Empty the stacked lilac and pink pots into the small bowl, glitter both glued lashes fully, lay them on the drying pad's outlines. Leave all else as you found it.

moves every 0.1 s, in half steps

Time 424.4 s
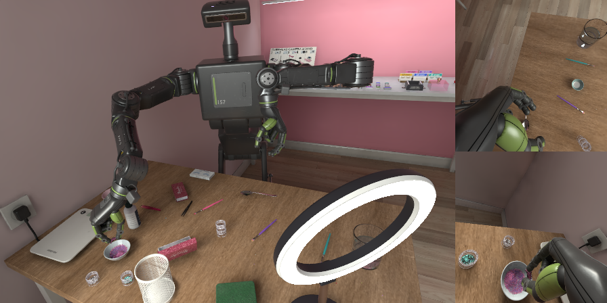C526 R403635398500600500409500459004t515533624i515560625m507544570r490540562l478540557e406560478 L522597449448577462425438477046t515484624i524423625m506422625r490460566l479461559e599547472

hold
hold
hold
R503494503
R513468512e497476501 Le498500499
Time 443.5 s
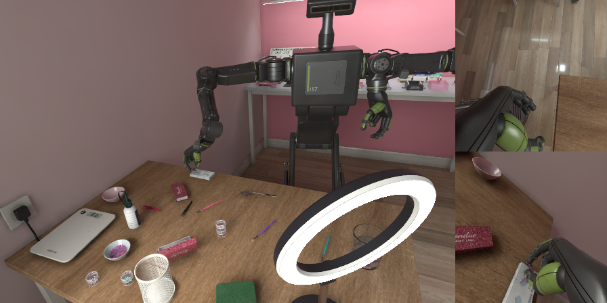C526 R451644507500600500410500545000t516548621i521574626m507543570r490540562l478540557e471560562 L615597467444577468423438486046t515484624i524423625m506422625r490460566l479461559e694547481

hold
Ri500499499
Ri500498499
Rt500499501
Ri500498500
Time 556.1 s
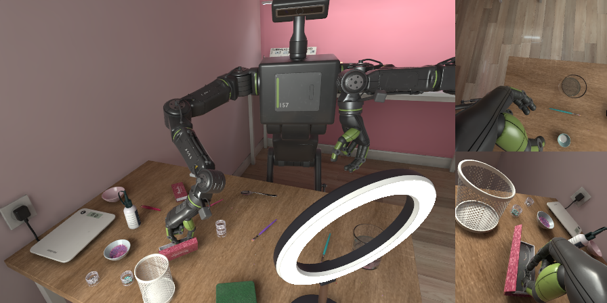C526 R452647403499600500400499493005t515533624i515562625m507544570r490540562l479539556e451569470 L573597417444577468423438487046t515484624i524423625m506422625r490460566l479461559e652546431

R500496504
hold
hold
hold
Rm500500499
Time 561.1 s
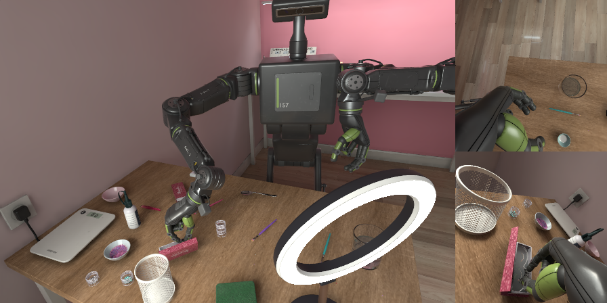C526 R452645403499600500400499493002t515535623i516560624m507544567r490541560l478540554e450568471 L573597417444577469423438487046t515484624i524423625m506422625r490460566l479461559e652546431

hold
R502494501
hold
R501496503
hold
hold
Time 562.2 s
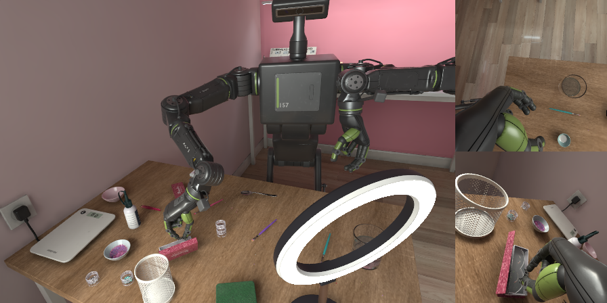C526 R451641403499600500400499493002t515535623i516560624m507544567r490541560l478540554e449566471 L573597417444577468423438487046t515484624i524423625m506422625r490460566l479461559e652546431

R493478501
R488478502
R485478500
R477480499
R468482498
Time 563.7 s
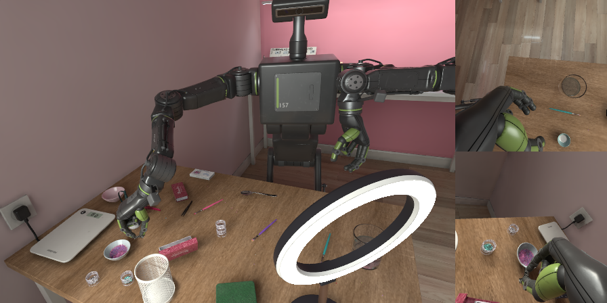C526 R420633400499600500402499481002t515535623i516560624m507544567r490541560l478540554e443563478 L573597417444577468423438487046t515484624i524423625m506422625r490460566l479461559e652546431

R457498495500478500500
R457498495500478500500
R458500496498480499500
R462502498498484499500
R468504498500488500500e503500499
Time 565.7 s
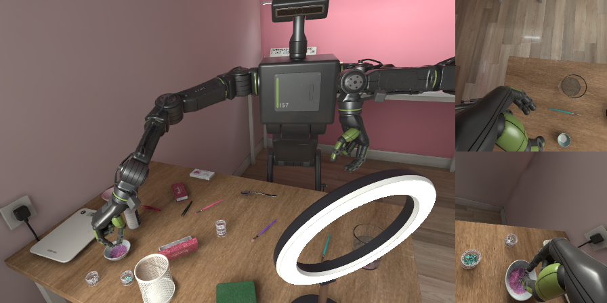C526 R404638397500600500408500462002t515535623i516560624m507544567r490541560l478540554e443567479 L573597417444577468423438487046t515484624i524423625m506422625r490460566l479461559e652546431

R501516503
R502514501
R502512501
R504512502
R504510502
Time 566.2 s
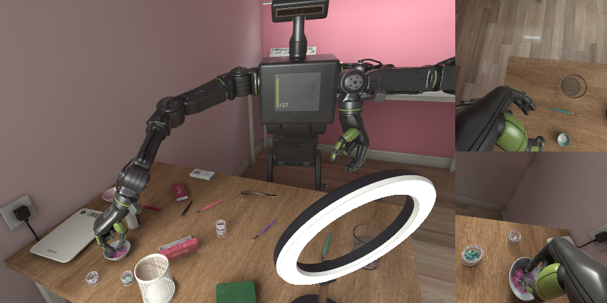C526 R403642397500600500408500461002t515535623i516560624m507544567r490541560l478540554e444569478 L573597417444577468423438487046t515484624i524423625m506422625r490460566l479461559e652546431

R501508503
R501506503
R501506503
R502506501
hold
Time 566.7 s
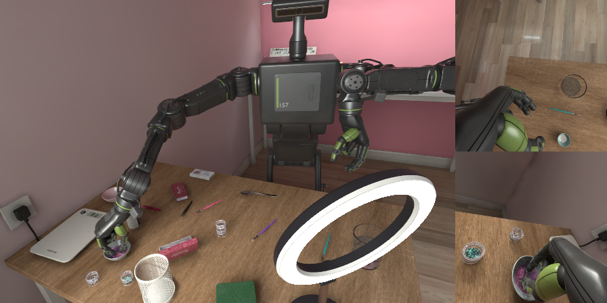C526 R403646397500600500408500461002t515535623i516560624m507544567r490541560l478540554e445571478 L573597417444577468423438487046t515484624i524423625m506422625r490460566l479461559e652546431

hold
hold
R501498503
hold
R501500503
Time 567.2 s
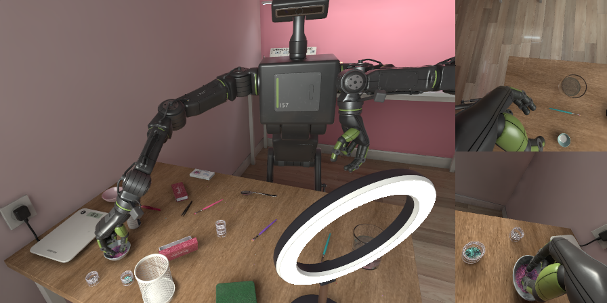C526 R403646397500600500408500461002t515535623i516560624m507544567r490541560l478540554e445571477 L573597417444577468423438487046t515484624i524423625m506422625r490460566l479461559e652546431

hold
R504500502
R504500502
R501500503
R501500503
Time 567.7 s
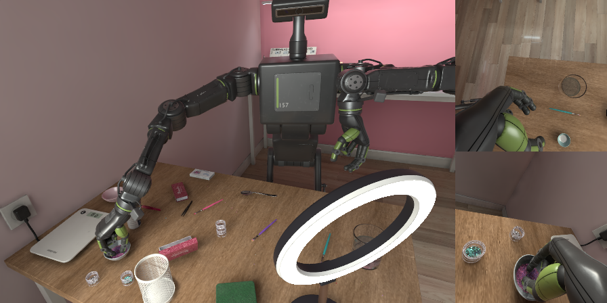C526 R403647398500600500408500461002t515535623i516560624m507544567r490541560l478540554e445572477 L573597417444577468423438487046t515484624i524423625m506422625r490460566l479461559e652546431

hold
R502500501
hold
hold
hold
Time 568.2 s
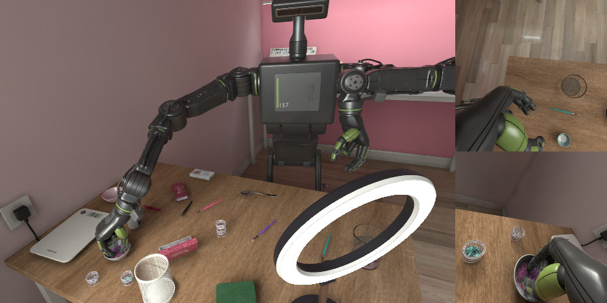C526 R403647397500600500408500461002t515535623i516560624m507544567r490541560l478540554e445572477 L573597417444577468423438487046t515484624i524423625m506422625r490460566l479461559e652546431

hold
hold
R504496500498502499500
R505496498
R503496497
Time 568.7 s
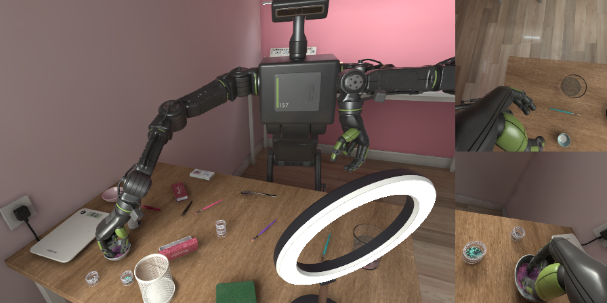C526 R404647397500600499408500462002t515535623i516560624m507544567r490541560l478540554e446572477 L573597417444577468423438487046t515484624i524423625m506422625r490460566l479461559e652546431

hold
R503496499
hold
hold
hold
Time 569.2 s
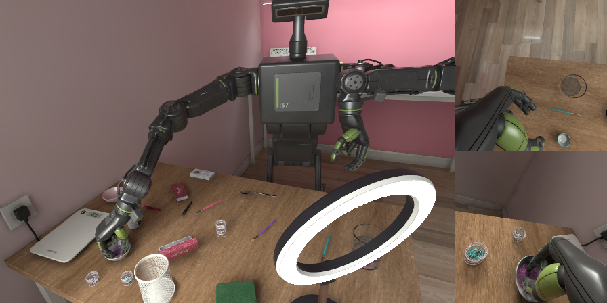C526 R404647396500600499408500462002t515535623i516560624m507544567r490541560l478540554e446572476 L573597417444577468423438487046t515484624i524423625m506422625r490460566l479461559e652546431

R503498503
hold
R503496503
R502496505t500501500i500499500
R500496504
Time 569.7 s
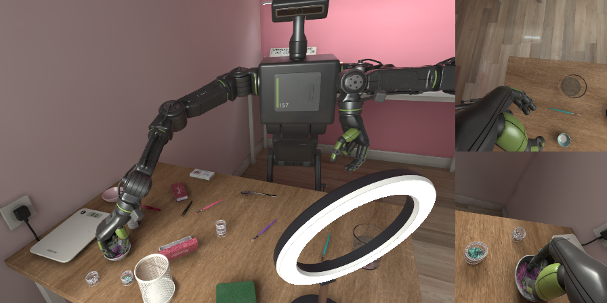C526 R404647397500600499408500462001t515535623i516560624m507544567r490541560l478540554e446572477 L573597417444577468423438487046t515484624i524423625m506422625r490460566l479461559e652546431

R498496504m500500501
hold
R501498503
hold
hold
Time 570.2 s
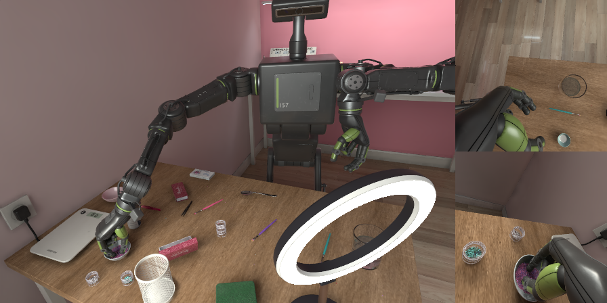C526 R403647397500600499408500462001t515535623i516560625m507544568r490541560l478540554e445572477 L573597417444577468423438487046t515484624i524423625m506422625r490460566l479461559e652546431

hold
hold
R504494502
R504490502501500503500
R501488503
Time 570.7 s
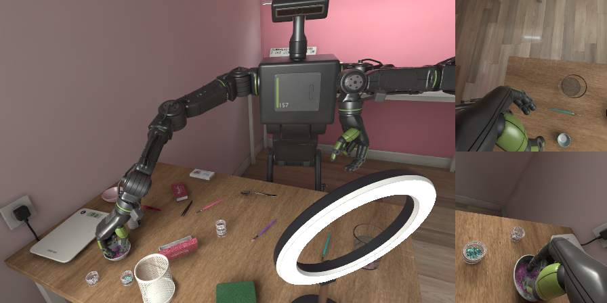C526 R404647397500600500408500462001t515535623i516560625m507544568r490541560l478540554e445572477 L573597417444577468423438487046t515484624i524423625m506422625r490460566l479461559e652546431

R501488503
R501486503
R501484503
R501482503
R503478503
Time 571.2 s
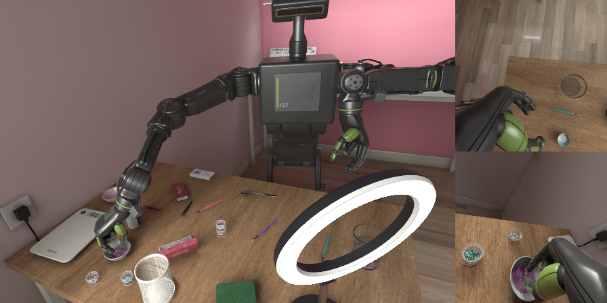C526 R403644397499600500408499462001t515535623i516560625m507544568r490541560l478540554e444570478 L573597417444577468423438487046t515484624i524423625m506422625r490460566l479461559e652546431

R502474505
R500474504
R501474503
R501474503e497482501
R501472503
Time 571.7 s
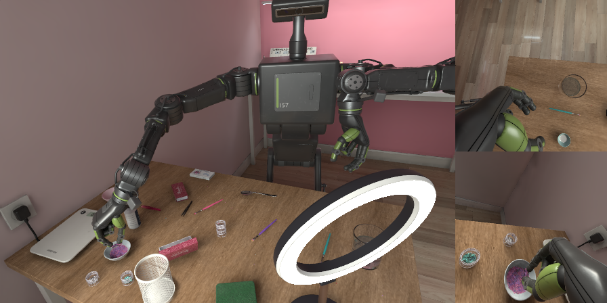C526 R403638398499600500408499462001t515535623i516560625m507544568r490541560l478540554e442566480 L573597417444577468423438487046t515484624i524423625m506422625r490460566l479461559e652546431

R500474504
R503484503
hold
hold
hold
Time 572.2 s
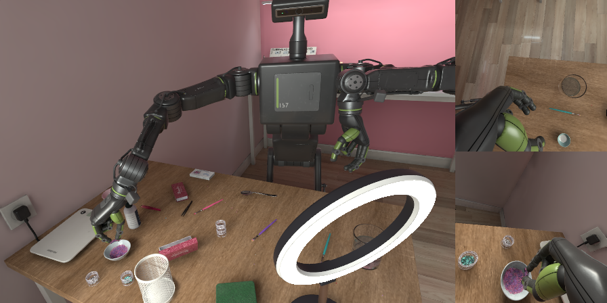C526 R403634398499600500408499462001t515535623i516560625m507544568r490541560l478540554e442564481 L573597417444577468423438487046t515484624i524423625m506422625r490460566l479461559e652546431

R502506501494502498500
R502516501489506495500
R501520503485508494500
R502518501485508494500
R502518501485508494500
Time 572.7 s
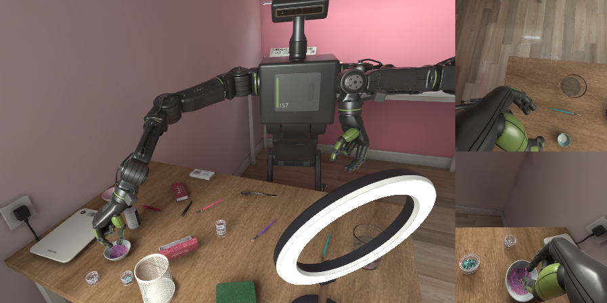C526 R403639398503599490406500466001t515535623i516560625m507544568r490541560l478540554e441567483 L573597417444577468423438487046t515484624i524423625m506422625r490460566l479461559e652546431

R504518502487506495500
R502518501489504495500
R502516501490504498500
R501512503494504500500
R502510501
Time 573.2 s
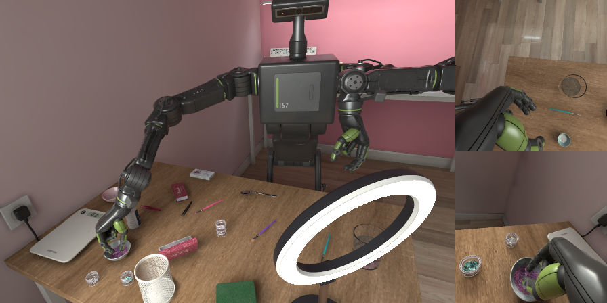C526 R403644397506598480404500471001t515535623i516560625m507544568r490541560l478540554e440570485 L573597417444577468423438487046t515484624i524423625m506422625r490460566l479461559e652546431

R502508501
R504506502
hold
hold
R501498503
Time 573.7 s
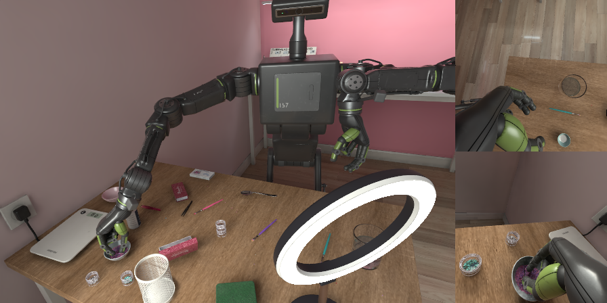C526 R403646397506598480404500471001t515535623i516560625m507544568r490541560l478540554e440571484 L573597417444577468423438487046t515484624i524423625m506422625r490460566l479461559e652546431

hold
hold
hold
hold
hold
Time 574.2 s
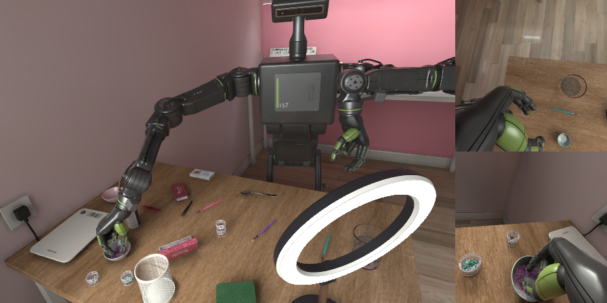C526 R403646397506598480404500471001t515535623i516560625m507544568r490541560l478540554e440571484 L573597417444577468423438487046t515484624i524423625m506422625r490460566l479461559e652546431

R502498501
R502500501
R504500502
R504500502
R502500501
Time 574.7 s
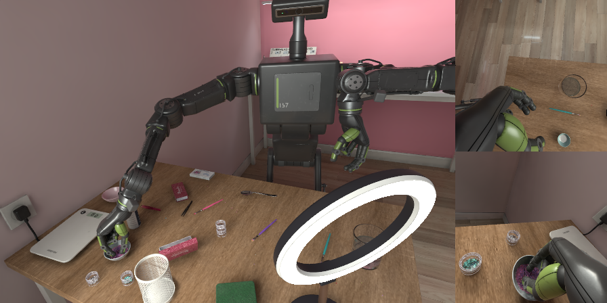C526 R403647397506598480404500471001t515535623i516560625m507544568r490541560l478540554e441572484 L573597417444577468423438487046t515484624i524423625m506422625r490460566l479461559e652546431

R502500501498500499500
hold
hold
R502498501
hold
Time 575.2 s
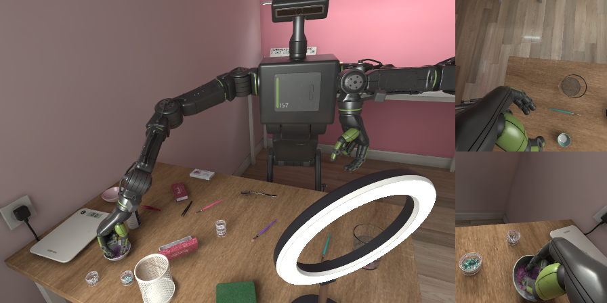C526 R403647397506598480404500471001t515535623i516560625m507544568r490541560l478540554e441572484 L573597417444577468423438487046t515484624i524423625m506422625r490460566l479461559e652546431

hold
R503496503
R502496505
R500498506
R500498506
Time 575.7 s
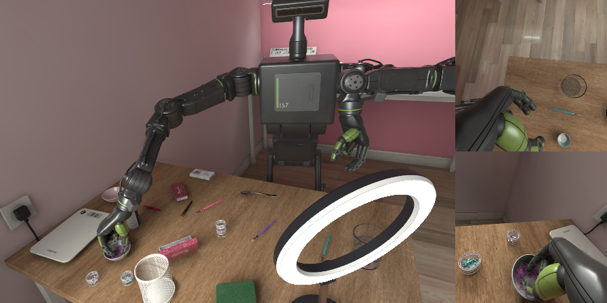C526 R403648398506598480404500471001t515535623i516560625m507544568r490541560l478540554e440572484 L573597417444577468423438487046t515484624i524423625m506422625r490460566l479461559e652546431

R500496506
R500496506
hold
R502498505
R501498507502500501500
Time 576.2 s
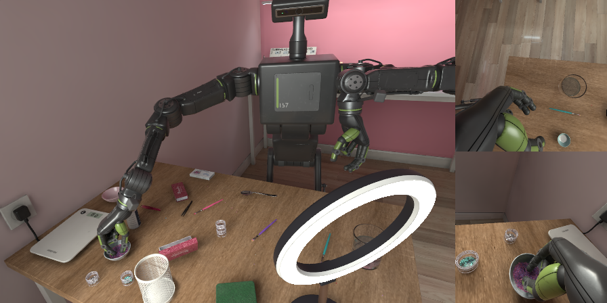C526 R403648399506598480404500471001t515535623i516560625m507544568r490541560l478540554e440572485 L573597417444577468423438487046t515484624i524423625m506422625r490460566l479461559e652546431

hold
R500496504
R500496504
R500496506
hold
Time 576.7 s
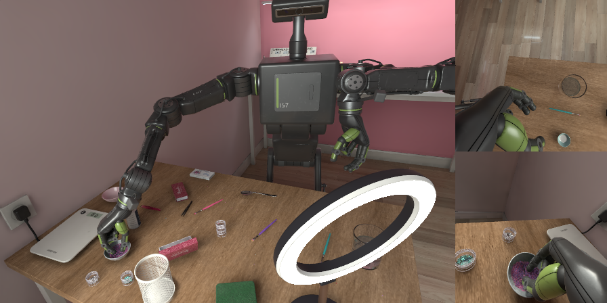C526 R402648400506598481404500471001t515535623i516560625m507544568r490541560l478540554e439572486 L573597417444577468423438487046t515484624i524423625m506422625r490460566l479461559e652546431

hold
R503496503
hold
hold
hold
hold
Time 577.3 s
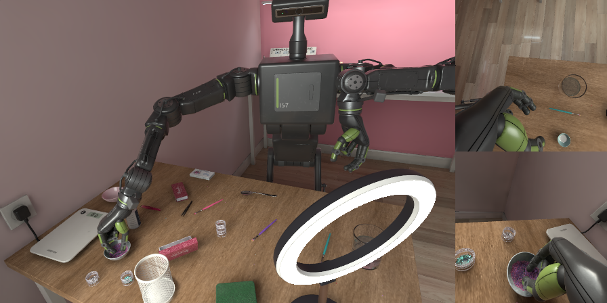C526 R402647400506598481404500471001t515535623i516560625m507544568r490541560l478540554e439571487 L573597417444577468423438487046t515484624i524423625m506422625r490460566l479461559e652546431

R502496501
R502494501
R502490501
R502490501
R502490501498502499500
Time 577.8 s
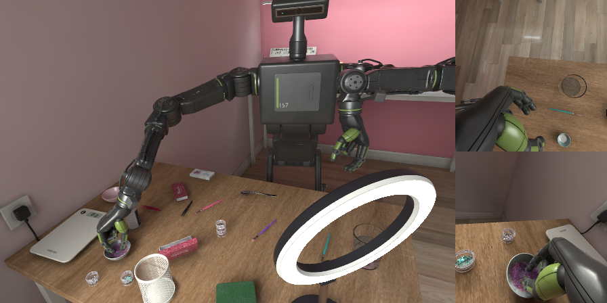C526 R402647400506598481404500471001t515535623i516560625m507544568r490541560l478540554e439571487 L573597417444577468423438487046t515484624i524423625m506422625r490460566l479461559e652546431

R504490502496502500500
R502488501494500500500
R502488501494498498500
R504486502493500497500
R504486502492500499500
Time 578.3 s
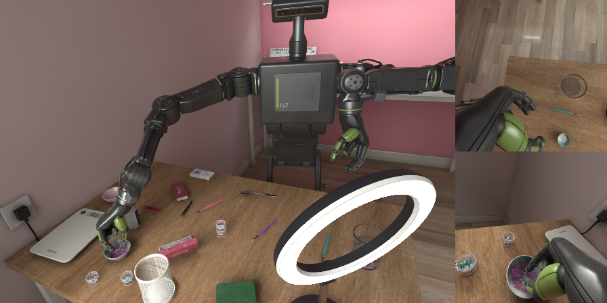C526 R403644400508597475404500471001t515535623i516560625m507544568r490541560l478540554e437570489 L573597417444577468423438487046t515484624i524423625m506422625r490460566l479461559e652546431

R502484501
R503482499500500500500
R503482499506500500500
R503482499510500502500e507486483
R503480497513500505500
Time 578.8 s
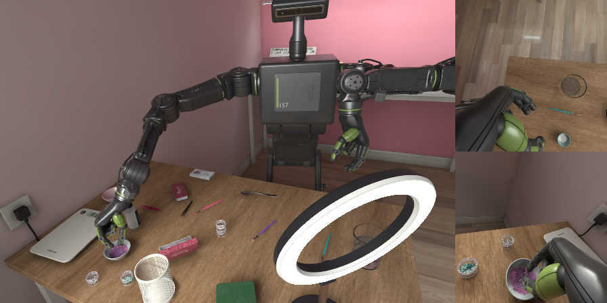C526 R403640399507597477404500471001t515535623i516560625m507544568r490541560l478540554e437568489 L573597417444577468423438487046t515484624i524423625m506422625r490460566l479461559e652546431

R503478497517500507500
R503480497519500506500
R503480497519500506500
R503478497520500508500
R503480497519500508500
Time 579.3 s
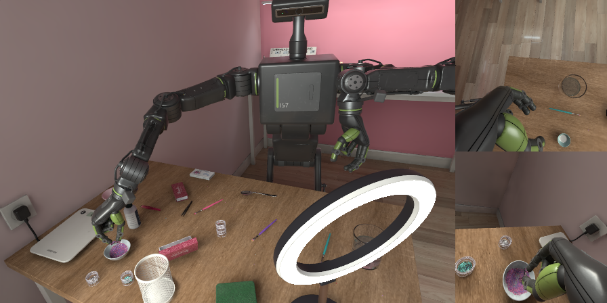C526 R403636399501600495404500471001t515535623i516560625m507544568r490541560l478540554e441566481 L573597417444577468423438487046t515484624i524423625m506422625r490460566l479461559e652546431

R503486497511500505500
hold
hold
hold
hold
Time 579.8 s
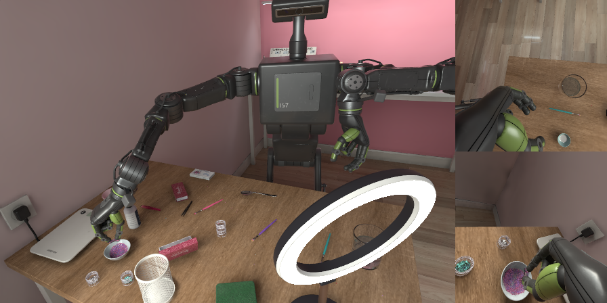C526 R403634398500600500404500471001t515535623i516560625m507544568r490541560l478540554e443565479 L573597417444577468423438487046t515484624i524423625m506422625r490460566l479461559e652546431

hold
hold
R502506505
R501516507498498499500
R500520506496496498500
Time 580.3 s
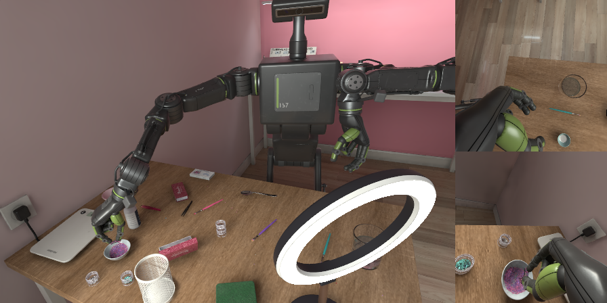C526 R403636399500600499404500471001t515535623i516560625m507544568r490541560l478540554e443566479 L573597417444577468423438487046t515484624i524423625m506422625r490460566l479461559e652546431

R500518506
R500518506498498499500
R500518506498498499500
R500516506498498499500
R502514505498498499500
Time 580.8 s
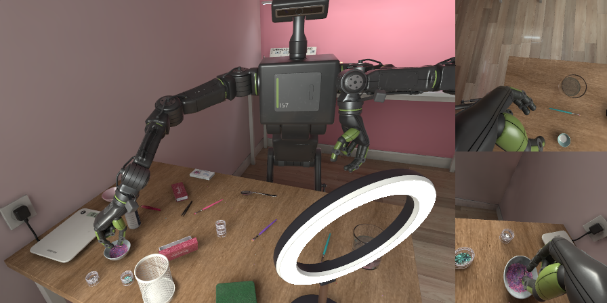C526 R402642400501600497405500469001t515535623i516560625m507544568r490541560l478540554e442569481 L573597417444577468423438487046t515484624i524423625m506422625r490460566l479461559e652546431

R503512503
R504510502
R502508501
R502506501
R502502501
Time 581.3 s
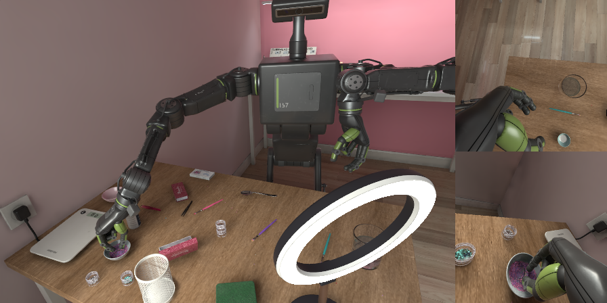C526 R402646400501600497405500468001t515535623i516560625m507544568r490541560l478540554e443571480 L573597417444577468423438487046t515484624i524423625m506422625r490460566l479461559e652546431

hold
hold
R503496503
R503498503
hold
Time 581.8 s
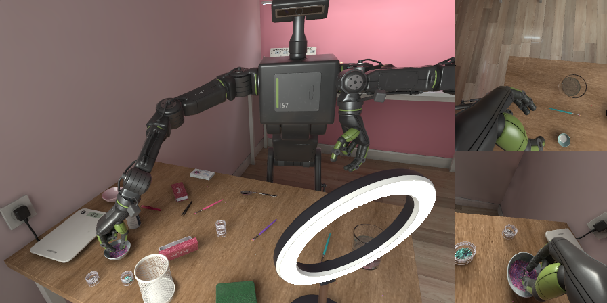C526 R402646400501600497405500468001t515535623i516560625m507544568r490541560l478540554e443571480 L573597417444577468423438487046t515484624i524423625m506422625r490460566l479461559e652546431

R502500501
R502500501
R501500503
R501500503498500499500
hold
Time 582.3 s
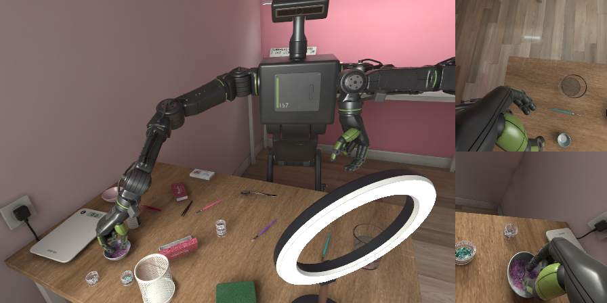C526 R402647400501600496405500468001t515535623i516560625m507544568r490541560l478540554e443571480 L573597417444577468423438487046t515484624i524423625m506422625r490460566l479461559e652546431

R503500503
hold
R502498501
hold
hold
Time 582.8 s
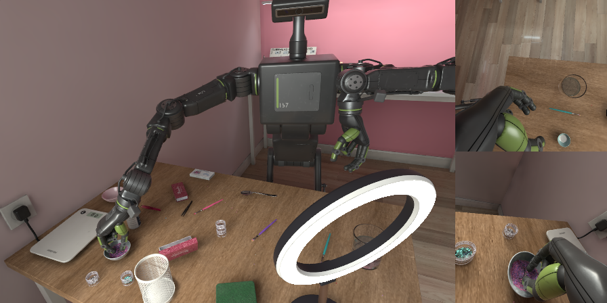C526 R402647400502600496405500468001t515535623i516560625m507544568r490541560l478540554e443572480 L573597417444577468423438487046t515484624i524423625m506422625r490460566l479461559e652546431

hold
hold
hold
R502496501500498500500
R503496499
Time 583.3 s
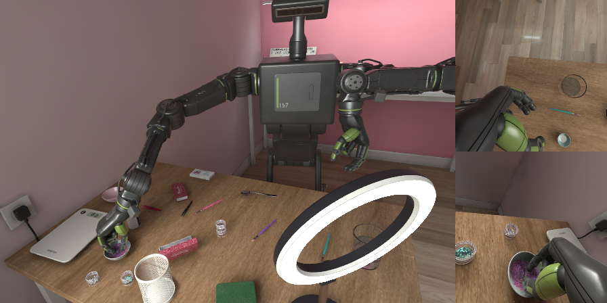C526 R402647400502600496405500467001t515535623i516560625m507544568r490541560l478540554e443572480 L573597417444577468423438487046t515484624i524423625m506422625r490460566l479461559e652546431

R503496497499496502500
R504498495
R503498497500496500500
R503496497
R503496497500498500500
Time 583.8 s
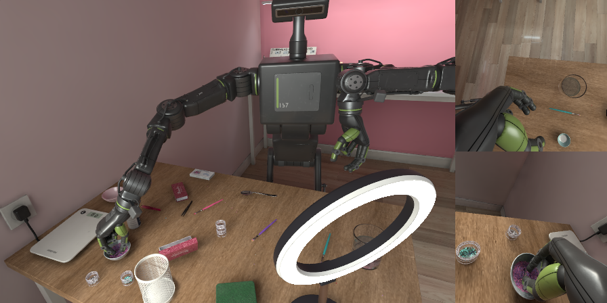C526 R403647399501600496406500465001t515535623i516560625m507544568r490541560l478540554e443572480 L573597417444577468423438487046t515484624i524423625m506422625r490460566l479461559e652546431

R503498497502496501500
R503498497
R503496497499498502500
hold
hold
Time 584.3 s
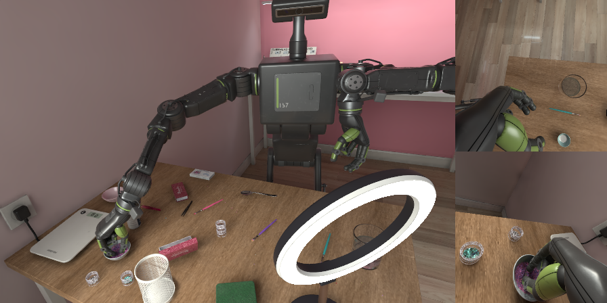C526 R403647398501600497407500462001t515535623i516560625m507544568r490541560l478540554e444572479 L573597417444577468423438487046t515484624i524423625m506422625r490460566l479461559e652546431

R504496502500504500500
R501496503500506500500
R500496504500508500500
R500498506500508500500
R500498506500508500500
